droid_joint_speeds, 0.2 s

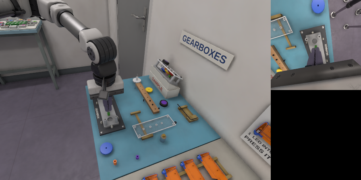R joints -18 94 102 125 94 78 24, 522 -270 62, 0 0 -100, -75 66 0, 2. Torso joints 648. Base. Camera 241 -512 444, 70 33 -63, 47 -88 5

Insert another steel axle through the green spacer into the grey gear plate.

[0.01, -0.04, 0.06, -0.03, 0.06, -0.03, 0.00, 1.00, 0.000, 0.000, 0.000, 0.00]
